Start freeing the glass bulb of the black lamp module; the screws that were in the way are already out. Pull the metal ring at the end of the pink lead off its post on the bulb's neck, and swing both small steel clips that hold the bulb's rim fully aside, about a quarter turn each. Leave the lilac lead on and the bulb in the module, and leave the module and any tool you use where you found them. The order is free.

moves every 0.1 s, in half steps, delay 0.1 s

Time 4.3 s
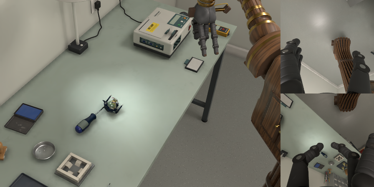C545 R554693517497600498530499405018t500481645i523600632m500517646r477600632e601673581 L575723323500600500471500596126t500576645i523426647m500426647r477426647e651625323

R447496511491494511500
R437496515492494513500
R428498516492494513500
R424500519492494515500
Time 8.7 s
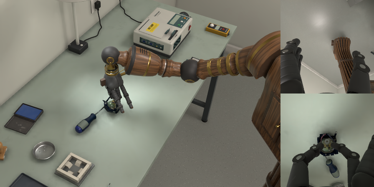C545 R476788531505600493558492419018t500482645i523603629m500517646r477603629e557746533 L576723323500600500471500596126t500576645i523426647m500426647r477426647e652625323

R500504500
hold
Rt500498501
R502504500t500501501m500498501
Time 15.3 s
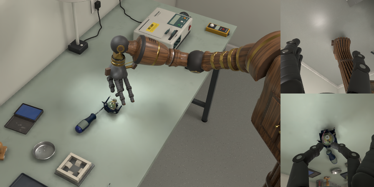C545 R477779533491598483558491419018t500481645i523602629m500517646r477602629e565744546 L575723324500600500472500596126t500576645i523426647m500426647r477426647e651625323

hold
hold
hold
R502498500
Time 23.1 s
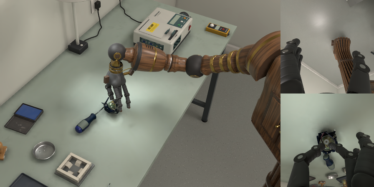C545 R476788530494598480565489424008t500485644i523578645m500511646r477578645e564747541 L575723323500600500471500596126t500576645i523426647m500426647r477426647e651625323

R500504500i500507497m500495498r500507497
Rt500501500i500508496m500495498r500508496
Ri500509495m500496499r500509495
R500500500i500508495r500508495
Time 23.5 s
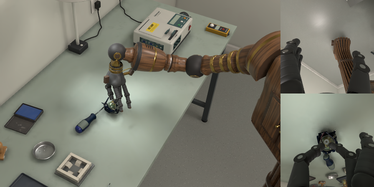C545 R476788530494598480565489424009t500485644i523586641m500511647r477586641e564747541 L575723323500600500472500596126t500576645i523426647m500426647r477426647e651625323

Ri500507496r500507496
Ri500505497r500505497
Ri500503498r500503498
R500500500
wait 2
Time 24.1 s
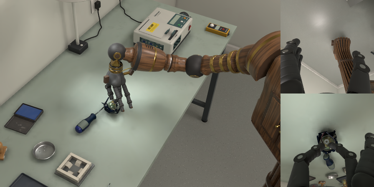C545 R476788530494598480565489424009t500485644i523593636m500512647r477593636e564747541 L575723323500600500471500596126t500576645i523426647m500426647r477426647e651625323

hold
Ri500501499r500501499
Rt500501500i500502499m500497499r500502499
Rt500499500i500505496m500501499r500505496
Rt500497501i500508494m500505500r500508494
Rt500496501i500507494m500505500r500507494
Rm500505500
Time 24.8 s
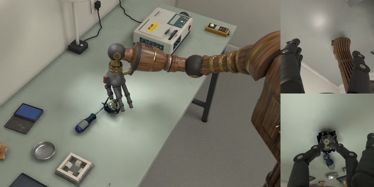C545 R476788530494598480564489424013t500484645i523599632m500514647r477599632e564747542 L575723323500600500472500596126t500576645i523426647m500426647r477426647e651625323

Rt500497500
R500498498i500502498r500502498
R497500496t500499500m500501500
hold
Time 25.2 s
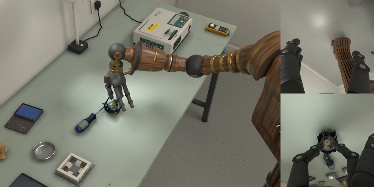C545 R476788530494598480565489424019t500481645i523600631m500517646r477600631e564747541 L575723324500600500471500596126t500576645i523426647m500426647r477426647e651625323

hold
Rr500503497
Ri500503497
R503500504
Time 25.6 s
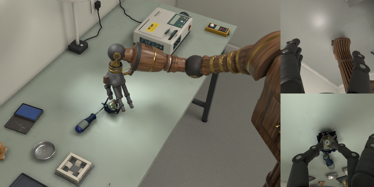C545 R476788530494598480565489425019t500481645i523600631m500517646r477600631e563747541 L575723323500600500471500596126t500576645i523426647m500426647r477426647e652625323

hold
hold
R500500500502496502500 L500500500
R502500500505492503500
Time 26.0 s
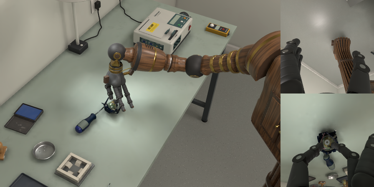C545 R476788530494598480565489425019t500481645i523600631m500517646r477600631e564747541 L575723323500600500471500596126t500576645i523426647m500426647r477426647e651625323

R502500498505486505500
R500498498507482507500
R500496500507486505500m500502501
R502498500505490503500m500501500
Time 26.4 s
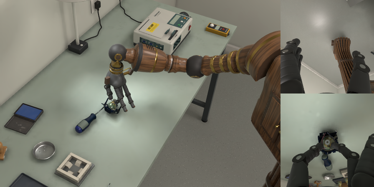C545 R476788530491598484573495432019t500481645i523600631m500517646r477600631e565748541 L575723323500600500471500596126t500576645i523426647m500426647r477426647e651625323

R502500500
hold
hold
R502496500
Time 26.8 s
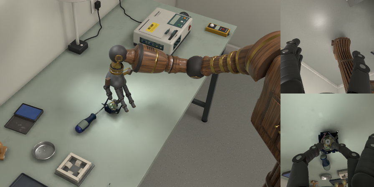C545 R476788530491599485575497434019t500481645i523600631m500518646r477600631e565748541 L575723323500600500471500596126t500576645i523426647m500426647r477426647e652625323

R500498502
L498500500
hold
hold
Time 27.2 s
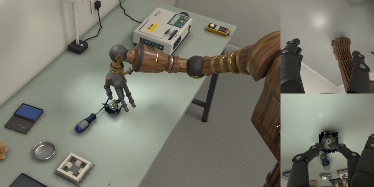C545 R476788530491599485575497434020t500481645i523600631m500518646r477600631e565748542 L575723323500600500472500596126t500576645i523426647m500426647r477426647e651625324

R502500502
hold
hold
R500500498
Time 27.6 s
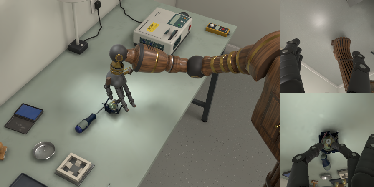C545 R476788530491599485575497434020t500481645i523600631m500518646r477600631e565748542 L575723323500600500472500596126t500576645i523426647m500426647r477426647e651625323

R500500498
Rt500501500
L502498500
R502500500
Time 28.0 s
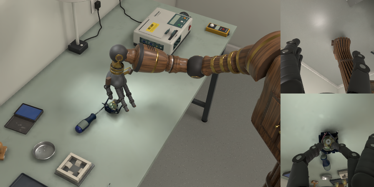C545 R476788530491599485575497434019t500481645i523600631m500518646r477600631e565748541 L575723324500600500472500596126t500576645i523426647m500426647r477426647e651625323

R502500498t500505500i500502498m500496500r500502498 L500500498
R499500496
Rt500505500m500495500
Rt500506500m500501500
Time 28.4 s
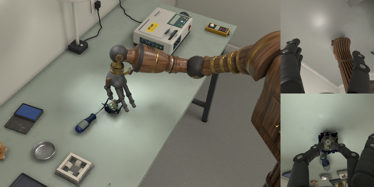C545 R476788530491599485575497434015t500484645i523600632m500516647r477600632e565748541 L575723323500600500471500596126t500576645i523426647m500426647r477426647e651625323

Rt500506500i500503497m500501500r500503497
Rt500507499
Rt500507499
Rt500507499
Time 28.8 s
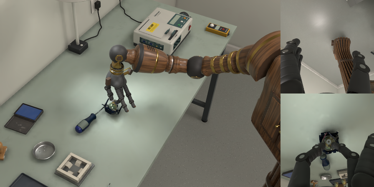C545 R476788530491599485575497434013t500488646i523599632m500518647r477599632e565748541 L575723323500600500471500596126t500576645i523426647m500426647r477426647e652625323

Rt500503499m500497499
Rt500505497i500502498m500491497r500502498
Rt500506497i500498501m500488497r500499501
Rt500507497i500496503m500489496r500496503
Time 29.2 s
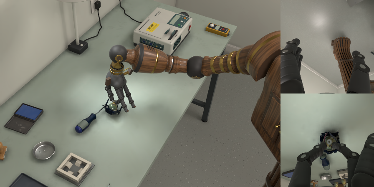C545 R476788529491599485575497434011t500490645i523598633m500518647r477598633e565748541 L575723323500600500471500596126t500576645i523426647m500426647r477426647e651625323

Ri500496503m500490497r500496503
Ri500498501r500496503
R505498503r500495504 L502498502
Rt500505498i500501499m500492498r500495503
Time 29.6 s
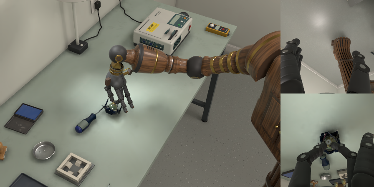C545 R476788529491598485575497434007t500491645i523590639m500516646r477594636e565748541 L576723323500600500471500596126t500576645i523426647m500426647r477426647e652625323

R501500504t500502499i500504497m500496499r500498501 L496500503
Rt500502499i500506496r500502498
Ri500507495r500500499
Ri500507494r500499500
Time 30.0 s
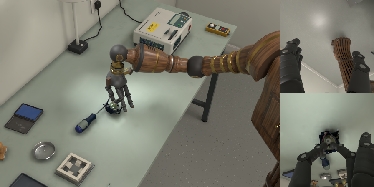C545 R476788530491599485575497434005t500492644i523590639m500515646r477591638e565748542 L575723323500600500472500596126t500576645i523426647m500426647r477426647e651625324

Rt500499500i500504497m500498499r500502499
Rt500494500i500508494m500499500r500508495
R498502498t500491500m500501500r500512491
Rt500491500i500505496
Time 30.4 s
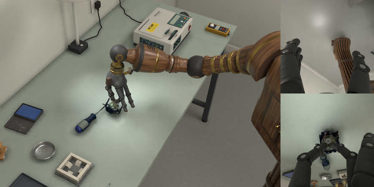C545 R476788530491599485575497434007t500490644i523595636m500515646r477596635e565748542 L575723323500600500472500596126t500576645i523426647m500426647r477426647e651625323

Rt500494500i500504497
R502498500i500504496
R502496500 L502498500
R500492500i500504497
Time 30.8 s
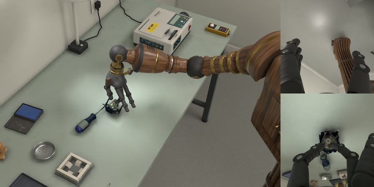C545 R476788530491599485575497434015t500483644i523599632m500516646r477602629e565748542 L575723324500600500472500596126t500576645i523426647m500426647r477426647e651625323

R497484496m500500501
R495480495498502500500t500494500m500506500
R493478495494508501500t500486500m500514500
R494480497490512501500
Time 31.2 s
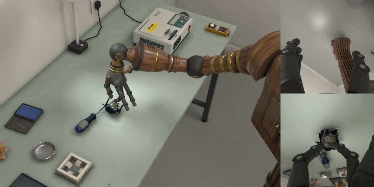C545 R475784529491598484574496433020t500480645i523603629m500518647r477603629e564747542 L575723323500600500471500596126t500576645i523426647m500426647r477426647e652625323

R494486499486518502500m500510500
R492492501482524502500t500495500
R492496501480526501500
R492498501480526501500
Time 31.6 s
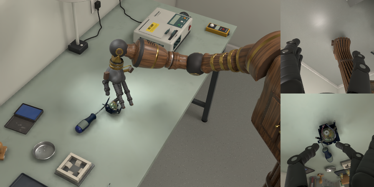C545 R473782529486596475563489423043t500469645i523603629m500530647r477603629e565745545 L575723323500600500471500596126t500576645i523426647m500426647r477426647e651625323

R494500501482522500500
R494500503486518500500
R496500501490512499500
R500498498494508499500
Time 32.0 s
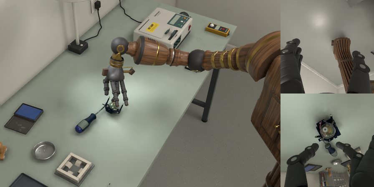C545 R471782528482592466550479416044t500469645i523603629m500530647r477603629e567744548 L575723323500600500471500596126t500576645i523426647m500426647r477426647e652625323

R500498500496504501500
R501500504
hold
hold
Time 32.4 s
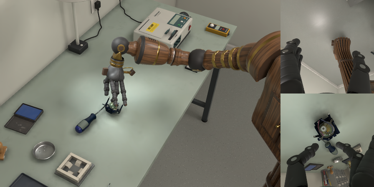C545 R472782528481591464548477415044t500469645i523603629m500530647r477603629e567744548 L575723323500600500471500596126t500576645i523426647m500426647r477426647e651625324

R500504498
R499510494
R497522490
R494528489500498500500
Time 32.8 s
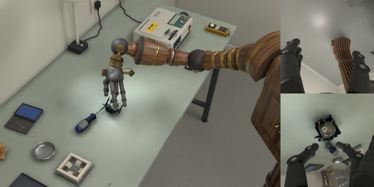C545 R471784528481591464548477415044t500469645i523603629m500530647r477603629e567745547 L575723323500600500472500596126t500576645i523426647m500426647r477426647e651625324

R492528487
R490524487
R494516489
R499508494
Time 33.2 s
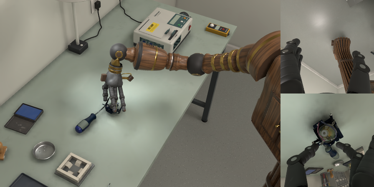C545 R470790526482591464549477416044t500469645i523603629m500530647r477603629e565747543 L575723323500600500471500596126t500576645i523426647m500426647r477426647e652625323

hold
hold
R501500504 L500500502
hold
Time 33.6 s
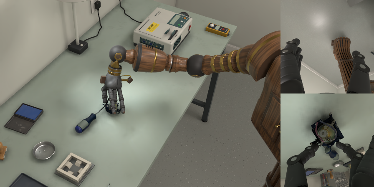C545 R470790525481591464549477416044t500469645i523603629m500530647r477603629e565747543 L575723323500600500471500596126t500576645i523426647m500426647r477426647e651625323

hold
hold
Rt500502500m500498500
Rt500505500m500495500
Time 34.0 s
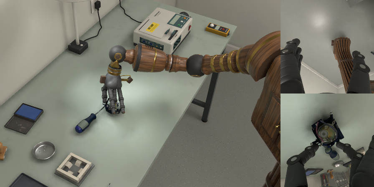C545 R469790525481591464549477416044t500469645i523603629m500530647r477603629e565747543 L575723323500600500471500596126t500576645i523426647m500426647r477426647e651625323

hold
Rm500495500
Rt500499500m500495500
Rt500502500i500499501m500497499r500499501
